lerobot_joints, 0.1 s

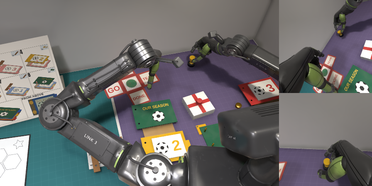R joints 87 17 -82 72 -110 48 -111, 633 67 82, -3 57 -82, 100 6 0, 27, tips 15 17 124, 15 76 125, 6 44 74, -10 40 66, -21 39 60. L joints 98 65 -66 123 82 -88 46, 427 238 177, 0 -1 -100, -98 19 -1, 72, tips 15 12 123, 16 -105 124, 7 -43 75, -10 -40 66, -21 -39 60. Torso joints 265. Base. Camera -201 242 885, 60 4 -80, 7 -100 0
{"right_j1.pos": 87.1, "right_j2.pos": 16.6, "right_j3.pos": -82.4, "right_j4.pos": 71.9, "right_j5.pos": -109.6, "right_j6.pos": 48.1, "right_j7.pos": -111.3, "right_grip.pos": 29, "right_thumb_x.pos": 15.1, "right_thumb_y.pos": 17.5, "right_thumb_z.pos": 124.3, "right_index_x.pos": 15.0, "right_index_y.pos": 76.1, "right_index_z.pos": 125.3, "right_middle_x.pos": 6.3, "right_middle_y.pos": 43.7, "right_middle_z.pos": 74.4, "right_ring_x.pos": -9.9, "right_ring_y.pos": 39.9, "right_ring_z.pos": 66.4, "right_little_x.pos": -21.5, "right_little_y.pos": 39.1, "right_little_z.pos": 59.8, "left_j1.pos": 97.9, "left_j2.pos": 65.3, "left_j3.pos": -66.3, "left_j4.pos": 123.0, "left_j5.pos": 82.5, "left_j6.pos": -88.3, "left_j7.pos": 46.5, "left_grip.pos": 75, "left_thumb_x.pos": 15.1, "left_thumb_y.pos": 12.3, "left_thumb_z.pos": 123.0, "left_index_x.pos": 15.5, "left_index_y.pos": -105.5, "left_index_z.pos": 123.8, "left_middle_x.pos": 6.5, "left_middle_y.pos": -43.4, "left_middle_z.pos": 74.8, "left_ring_x.pos": -9.9, "left_ring_y.pos": -39.9, "left_ring_z.pos": 66.5, "left_little_x.pos": -21.0, "left_little_y.pos": -39.1, "left_little_z.pos": 60.0, "t1.pos": 264.5, "forward.pos": 0.0, "left.pos": 0.0, "turn_left.pos": 0.0}

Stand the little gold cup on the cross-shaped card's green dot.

{"right_j1.pos": 87.1, "right_j2.pos": 14.3, "right_j3.pos": -81.3, "right_j4.pos": 63.0, "right_j5.pos": -105.2, "right_j6.pos": 47.4, "right_j7.pos": -119.6, "right_grip.pos": 29, "right_thumb_x.pos": 15.2, "right_thumb_y.pos": 17.4, "right_thumb_z.pos": 124.3, "right_index_x.pos": 14.6, "right_index_y.pos": 75.8, "right_index_z.pos": 125.2, "right_middle_x.pos": 5.7, "right_middle_y.pos": 43.7, "right_middle_z.pos": 74.1, "right_ring_x.pos": -9.9, "right_ring_y.pos": 39.9, "right_ring_z.pos": 66.6, "right_little_x.pos": -21.3, "right_little_y.pos": 39.1, "right_little_z.pos": 60.1, "left_j1.pos": 97.9, "left_j2.pos": 65.4, "left_j3.pos": -66.3, "left_j4.pos": 123.0, "left_j5.pos": 82.5, "left_j6.pos": -88.4, "left_j7.pos": 46.5, "left_grip.pos": 75, "left_thumb_x.pos": 15.0, "left_thumb_y.pos": 12.0, "left_thumb_z.pos": 123.1, "left_index_x.pos": 15.7, "left_index_y.pos": -105.6, "left_index_z.pos": 124.2, "left_middle_x.pos": 6.6, "left_middle_y.pos": -43.4, "left_middle_z.pos": 74.7, "left_ring_x.pos": -10.0, "left_ring_y.pos": -40.2, "left_ring_z.pos": 66.5, "left_little_x.pos": -21.4, "left_little_y.pos": -39.2, "left_little_z.pos": 60.2, "t1.pos": 264.5, "forward.pos": 0.0, "left.pos": 0.0, "turn_left.pos": 0.0}
